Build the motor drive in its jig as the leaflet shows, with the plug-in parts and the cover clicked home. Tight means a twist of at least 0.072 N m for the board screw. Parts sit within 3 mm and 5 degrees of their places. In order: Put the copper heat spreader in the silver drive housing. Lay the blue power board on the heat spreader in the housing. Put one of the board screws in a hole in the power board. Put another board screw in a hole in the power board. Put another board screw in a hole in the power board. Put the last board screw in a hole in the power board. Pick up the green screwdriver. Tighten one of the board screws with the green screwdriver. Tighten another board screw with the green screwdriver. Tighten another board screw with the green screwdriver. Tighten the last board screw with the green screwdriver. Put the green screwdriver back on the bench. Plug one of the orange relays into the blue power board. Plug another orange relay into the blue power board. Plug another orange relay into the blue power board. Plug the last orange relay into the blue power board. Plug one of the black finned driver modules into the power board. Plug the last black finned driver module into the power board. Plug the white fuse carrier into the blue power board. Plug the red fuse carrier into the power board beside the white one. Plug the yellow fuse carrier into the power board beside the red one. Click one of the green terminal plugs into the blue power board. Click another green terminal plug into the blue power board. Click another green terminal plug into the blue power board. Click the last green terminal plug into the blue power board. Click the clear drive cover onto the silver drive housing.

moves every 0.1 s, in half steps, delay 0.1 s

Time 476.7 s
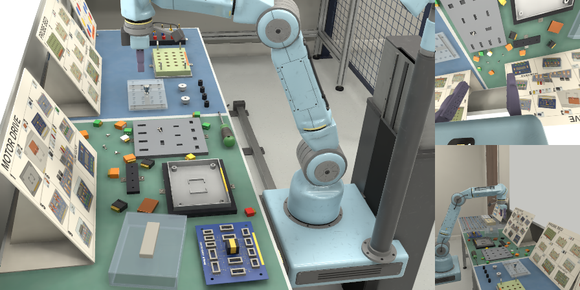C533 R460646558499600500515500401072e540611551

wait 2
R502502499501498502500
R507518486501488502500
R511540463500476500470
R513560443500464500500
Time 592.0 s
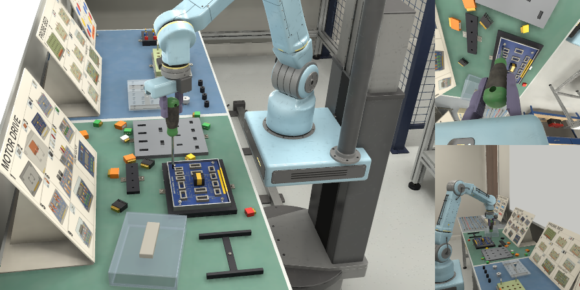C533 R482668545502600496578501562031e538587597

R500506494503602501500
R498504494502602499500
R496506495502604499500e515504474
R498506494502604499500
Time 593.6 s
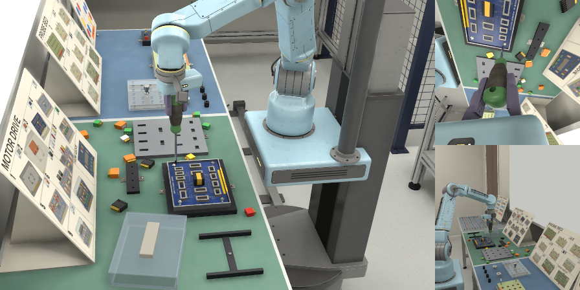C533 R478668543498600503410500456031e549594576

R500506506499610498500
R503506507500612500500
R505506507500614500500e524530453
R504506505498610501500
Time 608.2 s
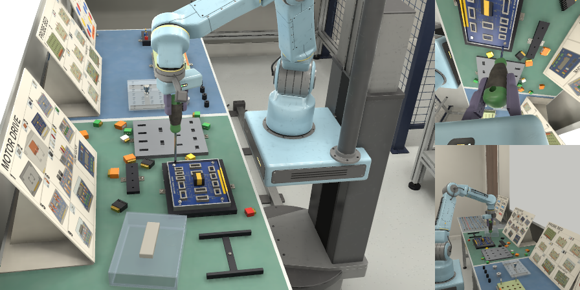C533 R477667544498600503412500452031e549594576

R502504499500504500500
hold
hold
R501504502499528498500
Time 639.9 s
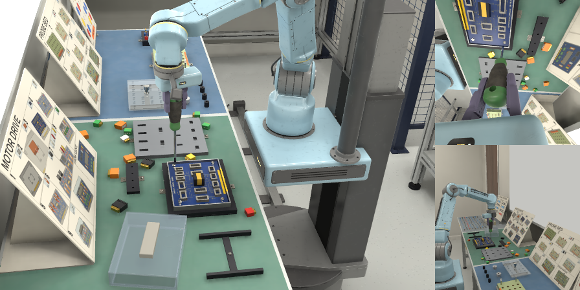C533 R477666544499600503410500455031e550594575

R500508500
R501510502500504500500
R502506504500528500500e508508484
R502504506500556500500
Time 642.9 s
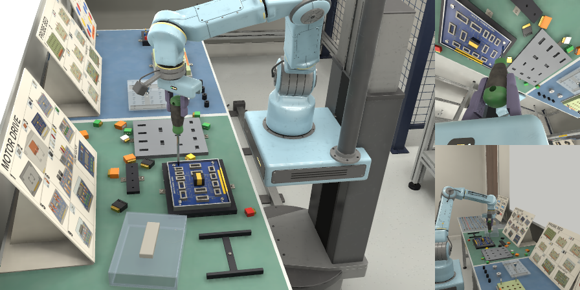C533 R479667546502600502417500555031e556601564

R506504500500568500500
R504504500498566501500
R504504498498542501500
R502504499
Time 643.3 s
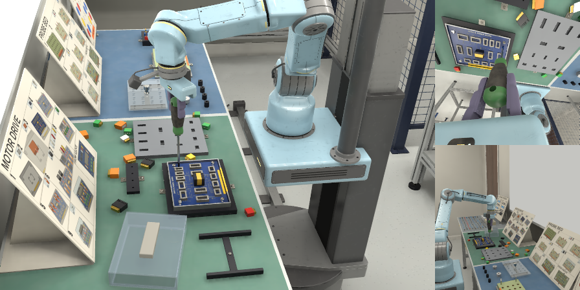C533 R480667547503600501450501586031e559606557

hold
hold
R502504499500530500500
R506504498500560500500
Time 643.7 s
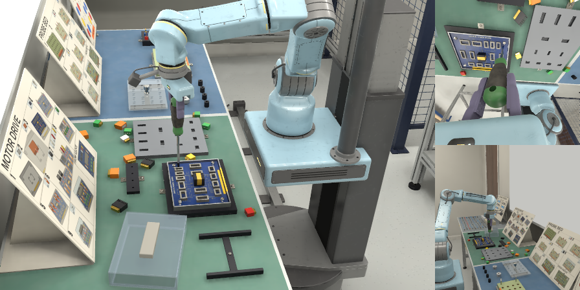C533 R480667547503600500455501589031e559607556

R507504495500568500500
R505504496501564502500
R503504497501540502500
R502504499500514500500
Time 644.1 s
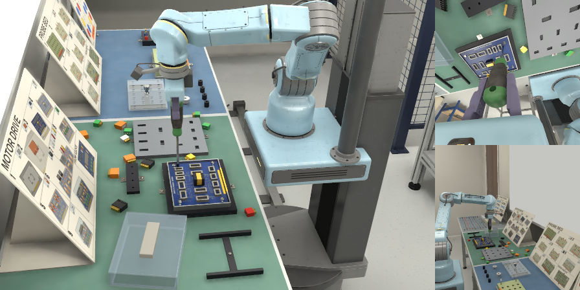C533 R481667546503600499500501600031e561614550

R500504500500504500500
hold
hold
R498494501500494500500
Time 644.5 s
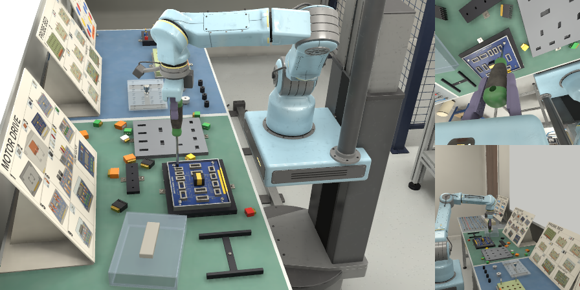C533 R482667546503600498506501600031e562615549

R498486501500484500500
R498488501500470500500
R496496502500456500500
R494498500500430500500
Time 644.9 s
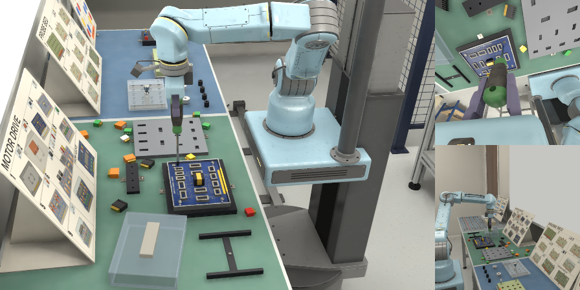C533 R481666546503600499489501599031e561612552

R493498503500408500500
R490498502498398501500
R490500498498396501500
R492498497500394500500
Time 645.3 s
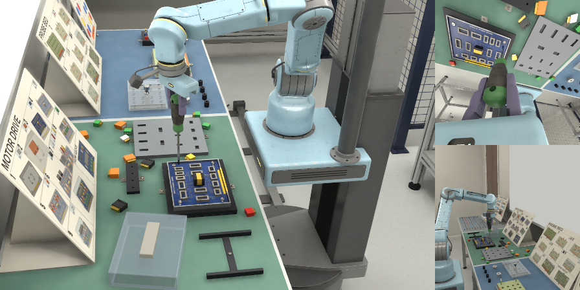C533 R479666547502600501428501569031e558603561

R491498495500394500500
R493498494500396500500
R494500492500396500500
R496500491500396500500
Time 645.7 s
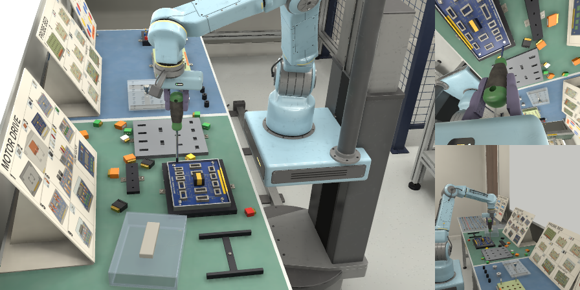C533 R478665545500600503400500495031e553597571

R497500493500398500500e483486527
R501498491500396500500e486488523
R502500490500396500500
R505500491500394500500
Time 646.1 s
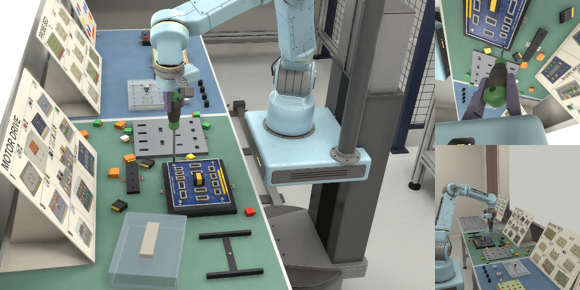C533 R477666543497600502433500426031e549593577

R505498491500398500500
R504498494500418500500
R503500497502442499500
R504502498500470500500
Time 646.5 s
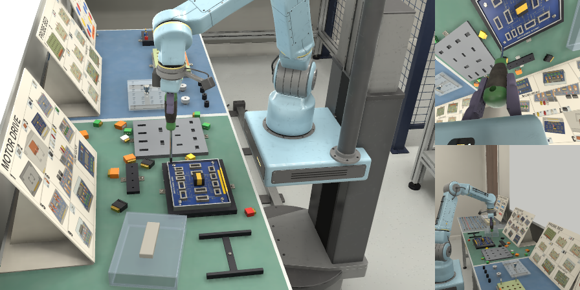C533 R478665542496600500495500400031e546591583

R502502499500490500500
R500504500
R500506500
R500508500
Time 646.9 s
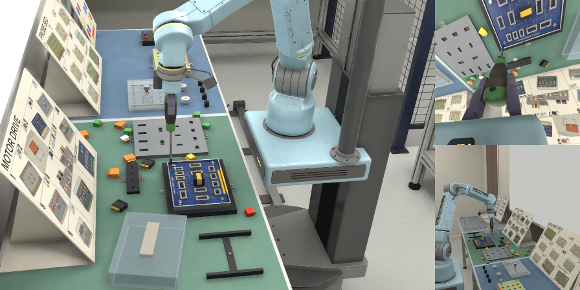C533 R478666542496600501504501400031e545591584

R501508502500504500500
R499508503500528500500
R497504503500556500500
R495504504502566499500e510510476
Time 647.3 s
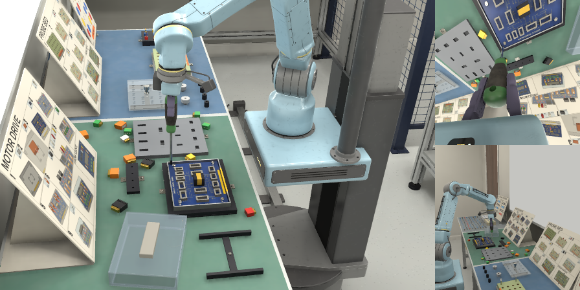C533 R478667542496600500489500401031e545591583

R495504504502564499500
R499504503500542500500
hold
hold
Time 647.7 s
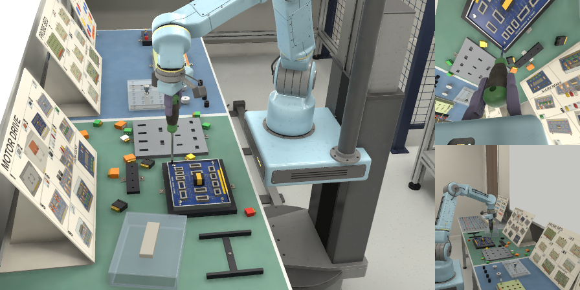C533 R477667543496600502455500411031e547592580

hold
R500498500
R500492500
R500492500
hold
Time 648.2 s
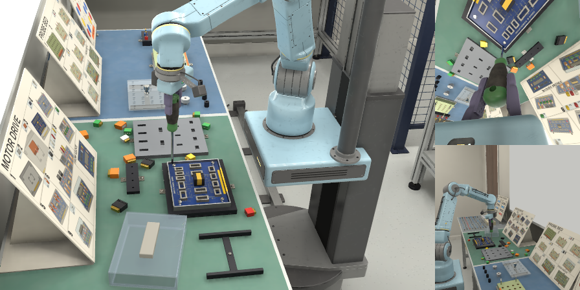C533 R477666543497600502454500411031e547592580

R500502500
R500504500
R500506500
R500508500
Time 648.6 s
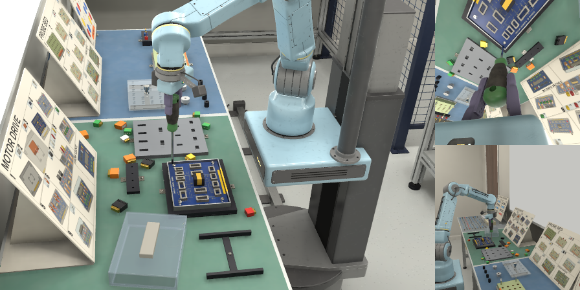C533 R477667543497600502454500411031e547592580

hold
hold
R499504503502530499500
R497504508500558500500
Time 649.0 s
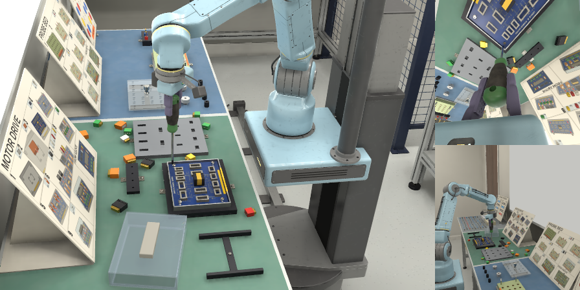C533 R477667543497600502452500413031e547592579

R499504509502570499500
R499504509501566497500
R500504506502540499500
R502504504502514499500
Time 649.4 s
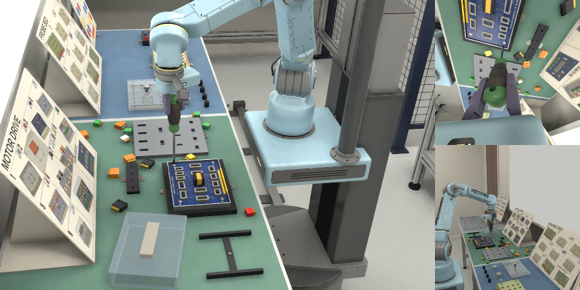C533 R477667544498600502419499441031e549594577

hold
hold
R502506504501530497500e508510482
R502506506501558497500
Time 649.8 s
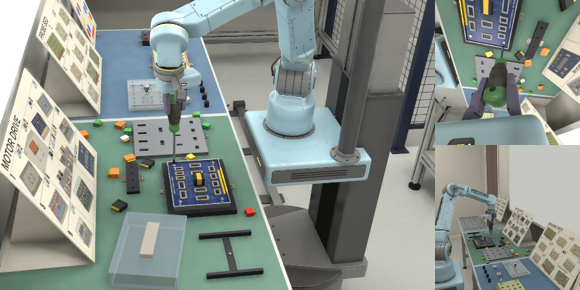C533 R477667544498600502414499449031e549594576

R504506505504568498500
R504506505502564499500
R504504505499542498500
hold
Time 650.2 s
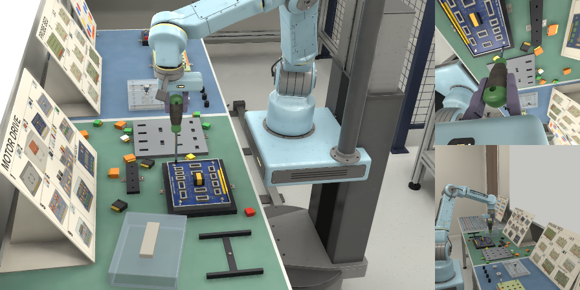C533 R477667546499600503400500493031e552596571

hold
hold
R504504500501542497500
R508504503501582497500
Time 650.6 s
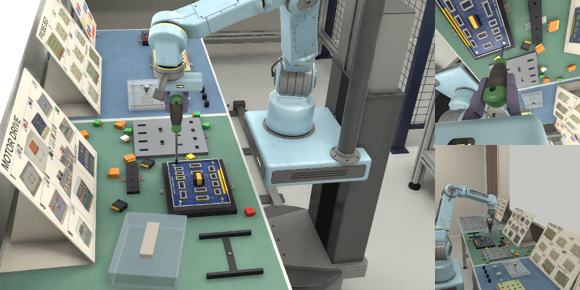C533 R477667546500600503400500496031e552596571

R508504503500596500500
R508504503500598500500
R509504501500598500500e526536453
R511504500500598500500
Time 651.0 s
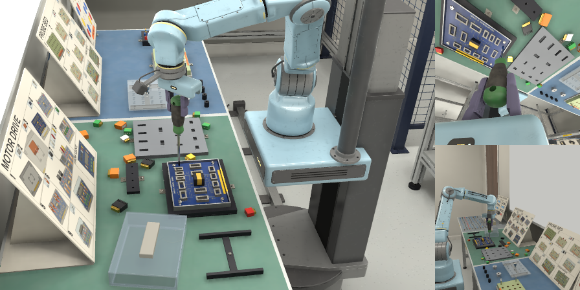C533 R479667547503600502419501558031e556601564

R510504498501598502500
R507504497501596502500
R508504494500598500500
R506504493500588500500
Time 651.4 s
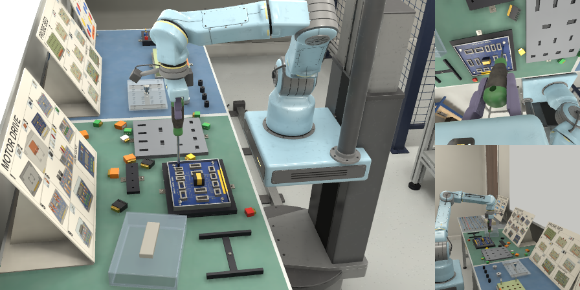C533 R481667546503600499488501599031e561610553

R502504495501556502500
hold
hold
hold
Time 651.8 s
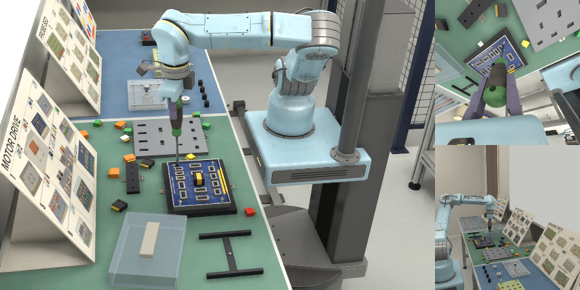C533 R482667546503600499522501598031e562617547

R500496500498494501500
R500486500498484501500
R499486503498470501500
R497494503498454501500
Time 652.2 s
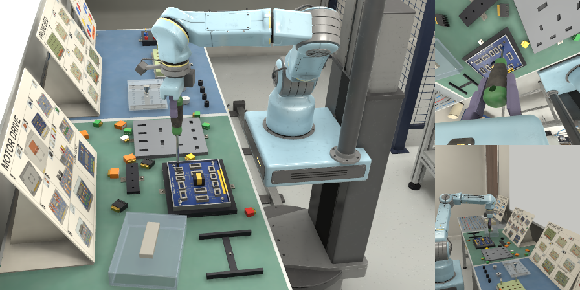C533 R482666546503600498513501599031e562615549

R493500505500430500500
R491500504500408500500
R488498503500398500500
R490498502500396500500
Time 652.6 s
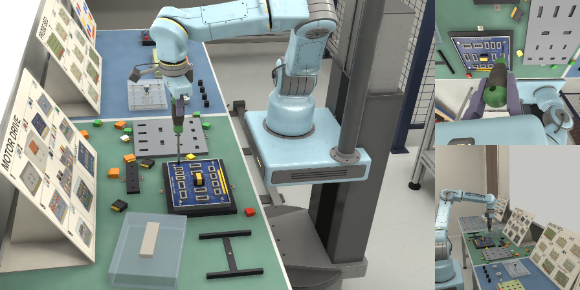C533 R480666547503600500456501590031e560607556

R491498499500394500500
R490498498500396500500
R491500495500396500500
R491500493500394500500
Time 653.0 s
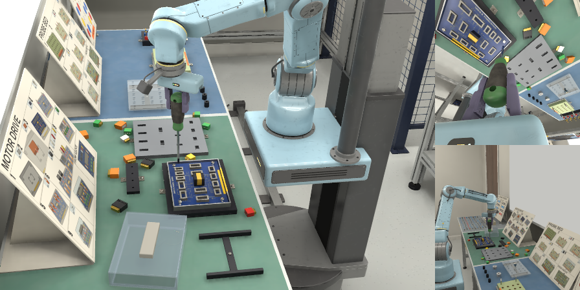C533 R478666546501600503405500531031e555599567

R492498492500396500500
R496498491500396500500
R498500490500396500500
R500500489500396500500
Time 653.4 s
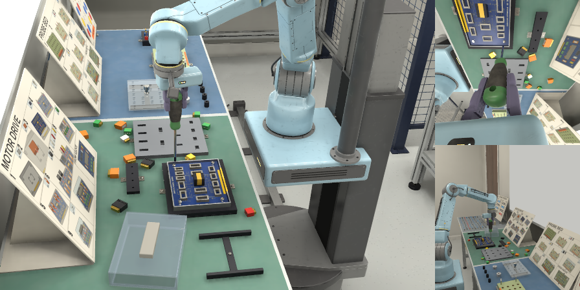C533 R477665545498600503412500453031e550594575

R502500488500396500500e487490521
R502498490500400500500
R503500492502418499500
R503500497500440500500
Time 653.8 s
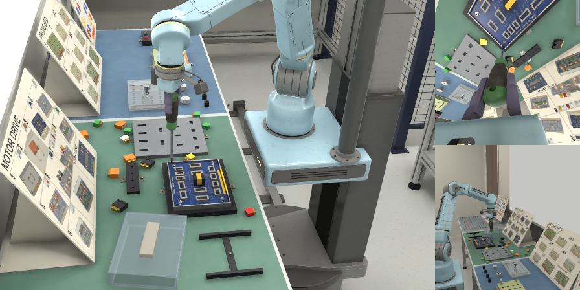C533 R477666543497600502461500408031e547592581

R503500497500468500500
R502502499
R500504500
R500506500
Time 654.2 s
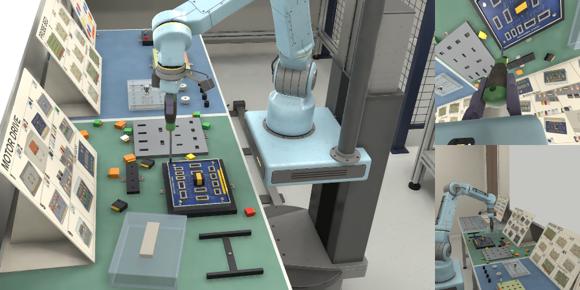C533 R478666542496600501488501401031e546591583

R500508500
R500510500500504500500
R499508503500528500500
R498504505500556500500
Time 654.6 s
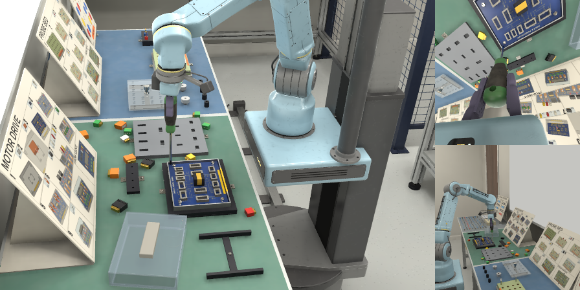C533 R477667542496600501485500401031e545591582

R499504507500568500500
R499504507501564497500
R500504504501542497500
R499504503
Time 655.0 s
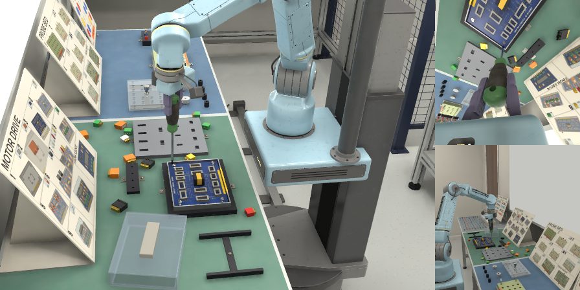C533 R477667543497600502443500418031e547592580

hold
hold
R500504504502530499500e508508484
R500504506502558499500
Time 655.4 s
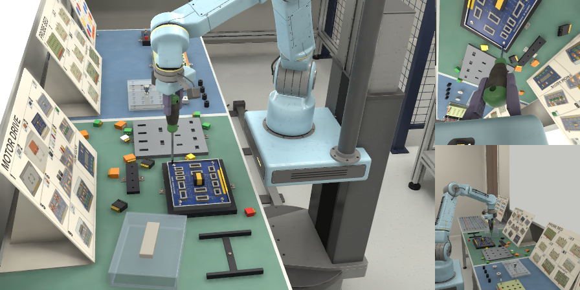C533 R477667543497600502440500420031e547592579

R503504507502570499500
R501504508502566499500
R502504506501540497500
hold
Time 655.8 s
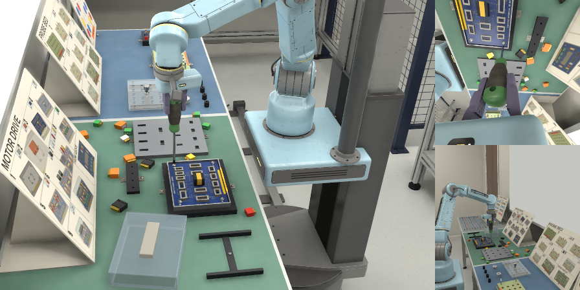C533 R477667545498600502411499455031e550594575

hold
hold
R503504503501530497500
R505504507501560497500
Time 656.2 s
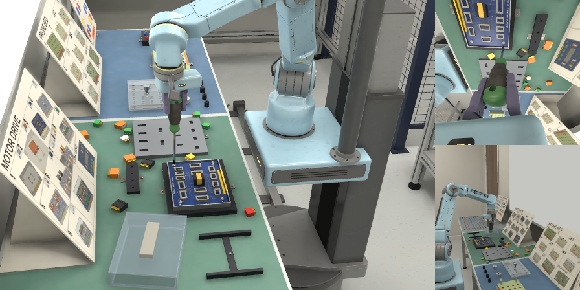C533 R477667545498600502407499462031e550594575

R505504507502570499500
R504504505502566499500
R503504503500540500500
hold
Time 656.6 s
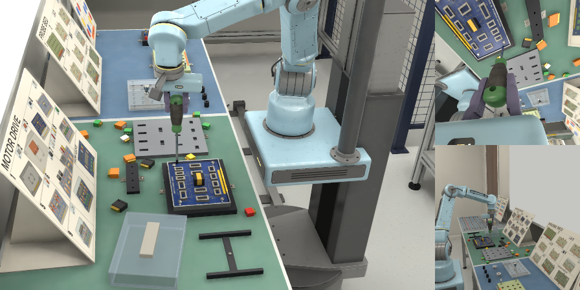C533 R478667546500600503400500509031e552597571

hold
hold
R501498497
R501490497
R500490500
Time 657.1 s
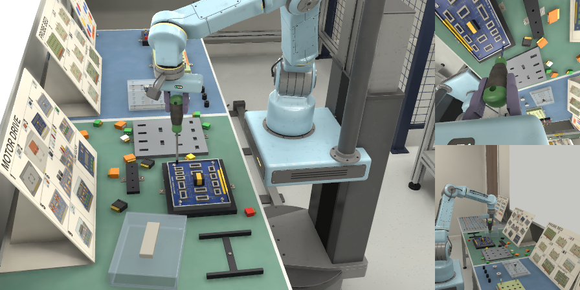C533 R478667546500600503401500511031e553597570

hold
R500504500
R500506500
R500508500
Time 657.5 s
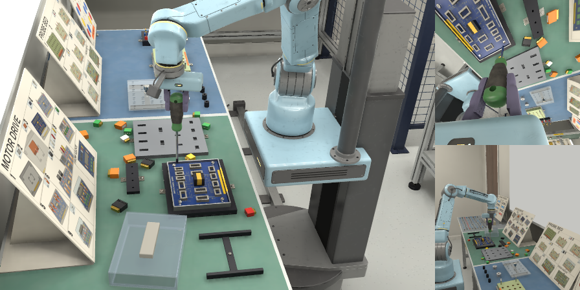C533 R478666546500600503401500511031e553597571

R500506500
R500504500
hold
hold
R503504501500530500500e509512481
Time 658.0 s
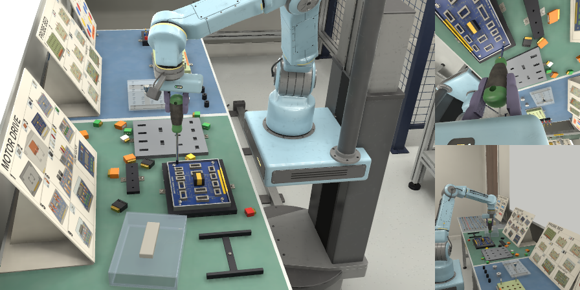C533 R478667546500600503401500511031e552597570

R506504504500560500500
R508504503500568500500
R506506504499564498500
R504504500499540498500
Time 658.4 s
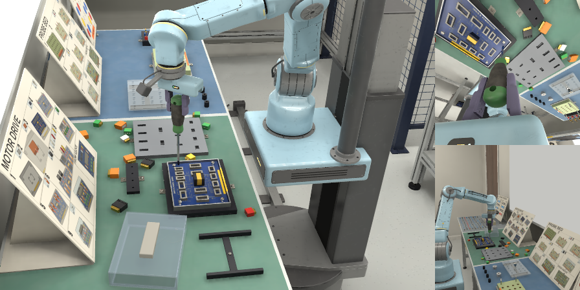C533 R479667547502600502413500550031e555599566

R502504499500514500500
R502504499
hold
R502504499500506500500
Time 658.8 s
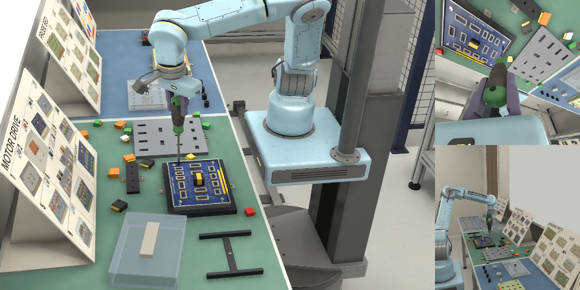C533 R479667547502600502420501559031e556601564

R504506498500530500500
R506506500500554500500
R508506499500566500500
R507506497498564501500
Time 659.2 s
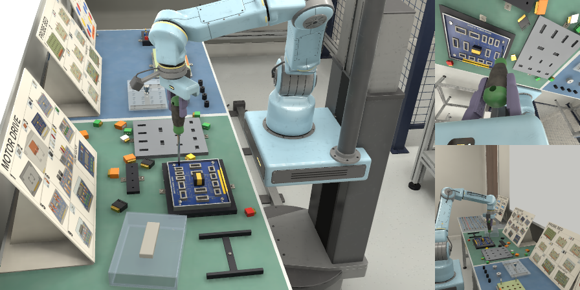C533 R480667547503600502439500579031e558603561

R504506498500542500500
hold
hold
R503504497500530500500
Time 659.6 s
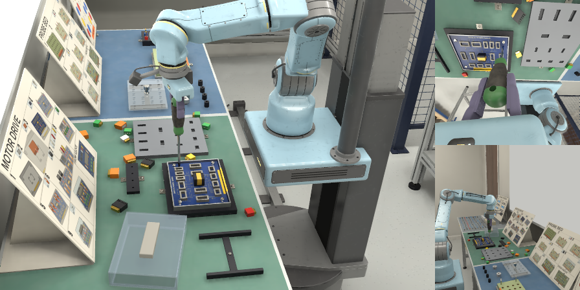C533 R481667547503600501460501592031e560606557

R507504495500558500500
R508504494498568501500
R507504495498566501500
R503504497500542500500
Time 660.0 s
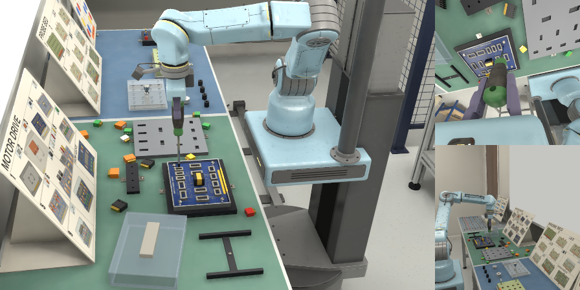C533 R482667546503600498499502600031e562611552

hold
R500504500501504502500
hold
hold
